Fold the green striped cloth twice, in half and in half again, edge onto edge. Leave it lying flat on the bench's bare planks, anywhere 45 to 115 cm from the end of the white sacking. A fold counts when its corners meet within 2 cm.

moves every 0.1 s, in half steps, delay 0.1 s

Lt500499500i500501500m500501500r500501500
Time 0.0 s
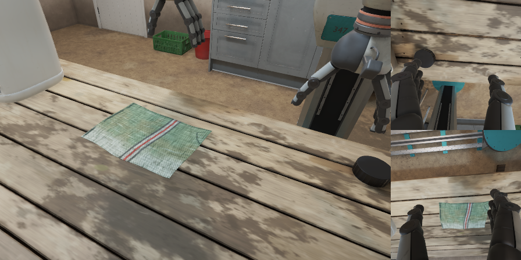C538 R482551414500600500589500455126t500425645i523574647m500574647r477574647e484502497 L568565347500600500411500545126t500576645i523426647m500426647r477426647e644523318

R503502493500496500500t500506500i500494500m500494500r500494500 L498500499500496500500t500494500i500506500m500506500r500506500
R506506482500488500500t500511500i500489500m500489500r500489500 L495502495500488500500t500488500i500512500m500512500r500512500e498490500
R514514462500474500500t500511500i500489500m500489500r500489500 L491506488500474500500t500488500i500512500m500512500r500512500
R523520439500460500500t500510499i500490499m500490499r500490499 L485510479500460500500t500490500i500511500m500511500r500511500e498484500
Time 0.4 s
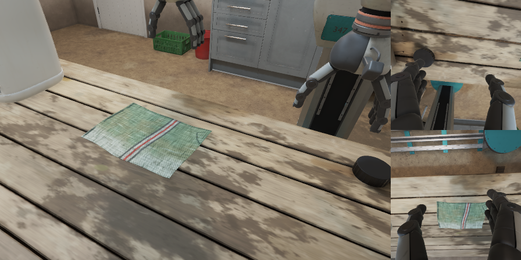C538 R483552413500600500591500458121t500430646i523568647m500568647r477568647e484499495 L567565346500600500409500542121t500570645i523432647m500432647r477432647e644522318

R528526424500450500500t500507499i500489499m500489499r500489499 L479512472500450500500t500493500i500511500m500511500r500511500
R529528419498446500500t500506500i500489500m500489500r500489500 L477512472500448500500t500494500i500511500m500511500r500511500
R531530419498446499500t500506500i500488500m500488500r500488500 L478512474500448500500t500494500i500511500m500511500r500511500
R529528421498448499500t500507500i500487500m500487500r500487500 L478512476500448502500t500493500i500511500m500511500r500511500
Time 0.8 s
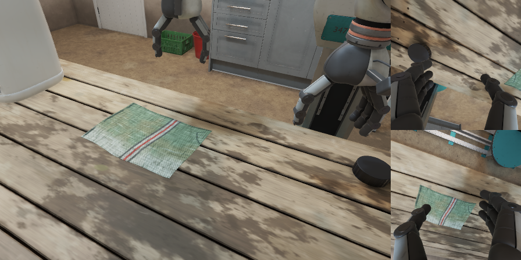C538 R490558396499600501600501497095t500440645i523553647m500553647r477553647e484484479 L562567340501600500400501503094t500559646i523448647m500448647r477448647e642521319

R529528421498448499500t500508500i500488500m500488500r500488500 L478512474499448502500t500492499i500511500m500511500r500511500
R529526421498448499500t500509500i500488500m500488500r500488500 L478512474498448500500t500492499i500511500m500511500r500511500
R529526421498448499500t500509499i500488500m500488500r500488500 L478512474500448500500t500491500i500512500m500512500r500512500
R529528421498446500500t500510500i500488500m500488500r500488500 L478512476500450500500t500490500i500512500m500512500r500512500
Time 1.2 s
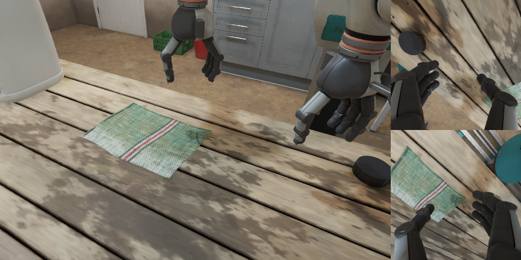C538 R496564378500600501593500535073t500448645i523539647m500539647r477539647e485478458 L558570335500600500407500464074t500551645i523460647m500460647r477460647e639522321

R529528421498446500500t500511500i500489500m500489500r500489500e507512414 L480512474498450500500t500490500i500512500m500512500r500512500
R529526421498448500500t500511500i500495500m500495500r500495500e508518418 L480512474498448500500t500490500i500505500m500505500r500505500
R527526422498448500500t500511500i500496500m500496500r500496500 L478512474500448500500t500490500i500505500m500505500r500505500
R527528422498448499500t500512500 L478512474500448502500t500488500
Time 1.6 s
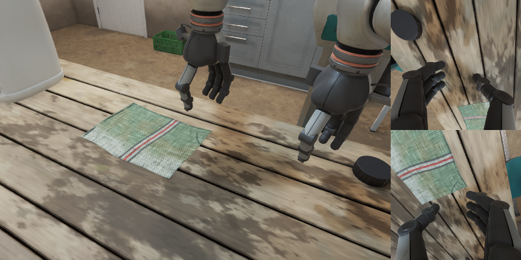C538 R503570361500600501572500569051t500459645i523528647m500528647r477528647e487480439 L553573329501600500428501430053t500541645i523471647m500471647r477471647e636522323

R524522435498456499500t500512500i500498500m500498500r500498500 L483510479499458502500t500488500
R515514458498470500500t500508498i500495499m500495499r500495499 L489506488498472500500t500496499i500504499m500504499r500504499
R507506478498486500500t500502500i500499500m500499500r500499500 L495502495500486500500t500487497i500508498m500508498r500508498
Rt500504499i500499500m500499500r500499500 Lt500498500i500501500m500501500r500501500
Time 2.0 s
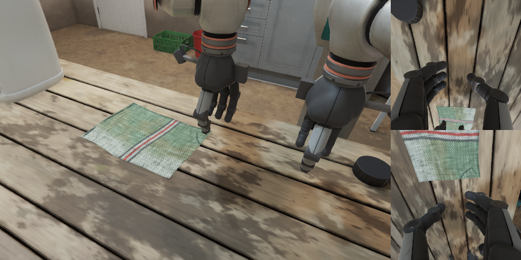C538 R508574349500600501550499587037t500470645i523525646m500525646r477525646e491484424 L550574325500600500450500413039t500531645i523475647m500475647r477475647e632523325

Rt500512497i500495499m500495499r500495499 Lt500491498i500503499m500503499r500503499
R500500500t500502500i500501500m500501500r500501500 Lt500501501i500496501m500496501r500496501
hold
B500497500
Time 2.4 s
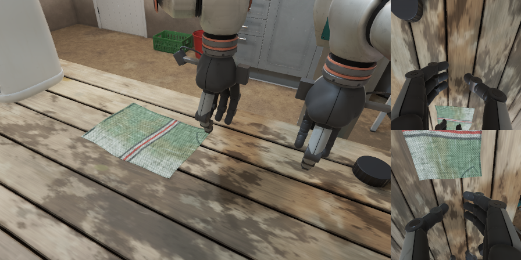C538 R508575349500600500549500587030t500476644i523523646m500523646r477523646e491484424 L550574325500600500451500413031t500525644i523477646m500477646r477477646e632523325

B500487500
L498500500 B500475500
B500463500
B500452500
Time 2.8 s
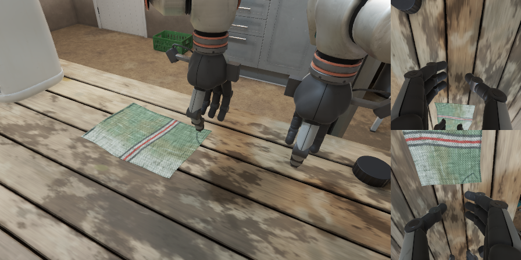C538 R502574352500600500549500587035t500473645i523525646m500525646r477525646e486484426 L544574328500600501450500413035t500527645i523474647m500474647r477474647e628523327

B500444500
B500439500
B500437500
R498500500500498500500 B500437500
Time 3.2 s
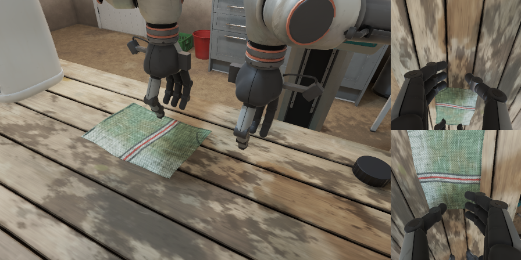C538 R479574363500600500550500587035t500473645i523526646m500526646r477526646e465484437 L521574340500600500450500413035t500527645i523474647m500474647r477474647e607523338

R500500500 B500439500
B500444500
B500452500
B500461500
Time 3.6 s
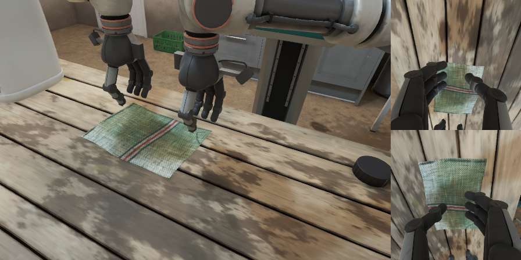C538 R455575375500600500549500587035t500473645i523526646m500526646r477526646e441484449 L497574352500600500450500413035t500527645i523474647m500474647r477474647e583523350

B500472500
B500484500
hold
hold
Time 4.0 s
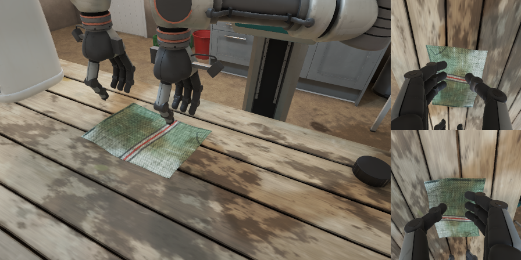C538 R446575380500600500549500587035t500473645i523526646m500526646r477526646e429484455 L488574356500600500450500413035t500527645i523474647m500474647r477474647e571523356

hold
hold
hold
hold
